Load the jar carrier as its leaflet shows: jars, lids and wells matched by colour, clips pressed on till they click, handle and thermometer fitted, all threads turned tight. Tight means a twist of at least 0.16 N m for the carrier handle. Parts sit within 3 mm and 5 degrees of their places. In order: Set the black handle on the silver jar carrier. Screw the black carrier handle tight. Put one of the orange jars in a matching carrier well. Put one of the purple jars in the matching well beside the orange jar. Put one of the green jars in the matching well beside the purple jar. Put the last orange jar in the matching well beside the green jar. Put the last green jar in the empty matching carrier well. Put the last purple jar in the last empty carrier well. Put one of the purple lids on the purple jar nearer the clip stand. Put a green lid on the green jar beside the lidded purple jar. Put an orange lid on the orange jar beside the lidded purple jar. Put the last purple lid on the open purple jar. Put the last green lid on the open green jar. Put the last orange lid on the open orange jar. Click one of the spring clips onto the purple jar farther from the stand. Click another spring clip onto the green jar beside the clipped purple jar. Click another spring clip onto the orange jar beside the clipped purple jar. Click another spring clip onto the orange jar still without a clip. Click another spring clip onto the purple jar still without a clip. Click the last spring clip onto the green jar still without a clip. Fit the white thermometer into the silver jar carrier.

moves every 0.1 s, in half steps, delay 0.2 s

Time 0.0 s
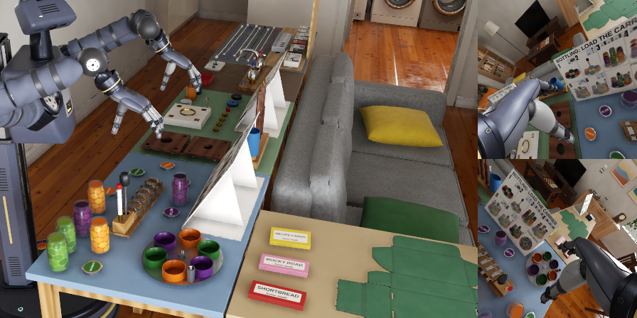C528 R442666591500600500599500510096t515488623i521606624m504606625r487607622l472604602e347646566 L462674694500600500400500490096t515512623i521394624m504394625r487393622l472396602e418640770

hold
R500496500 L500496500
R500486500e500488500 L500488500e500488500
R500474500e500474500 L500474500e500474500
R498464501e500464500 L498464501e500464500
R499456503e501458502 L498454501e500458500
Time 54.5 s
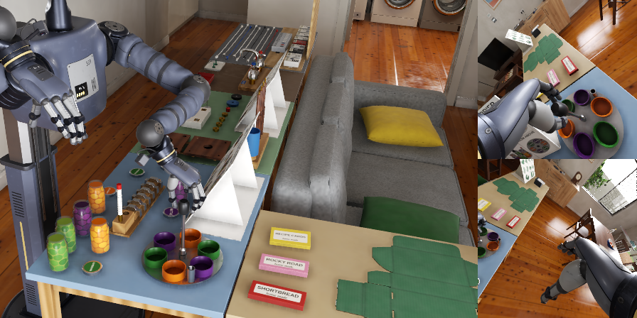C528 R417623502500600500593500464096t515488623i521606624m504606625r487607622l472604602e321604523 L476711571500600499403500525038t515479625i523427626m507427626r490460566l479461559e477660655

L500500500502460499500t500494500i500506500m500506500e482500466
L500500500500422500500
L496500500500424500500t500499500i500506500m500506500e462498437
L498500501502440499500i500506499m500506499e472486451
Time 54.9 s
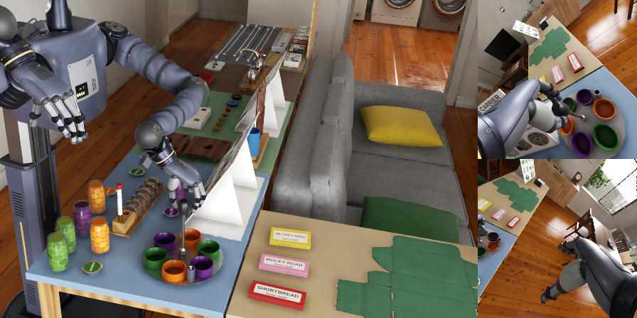C528 R417623503500600500593500464096t515488623i521606624m504606625r487607622l472604602e321604523 L477711571500600500400500505033t514478625i523430626m507430626r490460566l479461559e476660652

L503498501502462499500i500506499m500506499
L501500502501482502500t501494499i500502499m500502499
L499500503500502500500t501487497i500503499m499504498r500499498l500500499
L496500501500522500500t502481495i499505498m499506497r500500497l500500497
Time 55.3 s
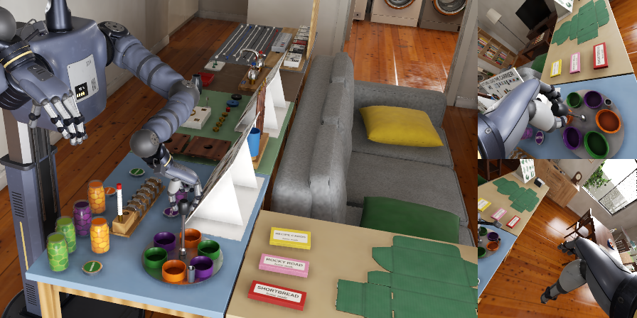C528 R417624502500600500593500464096t515488623i521606624m504606625r487607622l472604602e321604523 L477711571500600500405500467028t514478625i524436625m507435626r490460566l479461559e469659642

L500500500500548500500t501482495i499507498m499508497
L502500499500570500500t500484496i499508498m500508497r500500497
L503498501500592500500r500500497l501500498
L501498502500606500500l501499498
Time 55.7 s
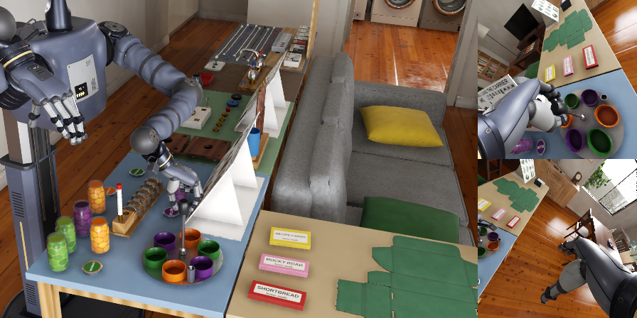C528 R417623502500600500593500464096t515488623i521606624m504606625r487607622l472604602e321604523 L476711571500600500400500499025t515475624i524435625m506435625r491460563l479460556e474658648

L501498502498612501500r500500497l500499498
L500498500498614501500e537474584
L500498500498606501500r499500497l500500498
L501498502498596501500
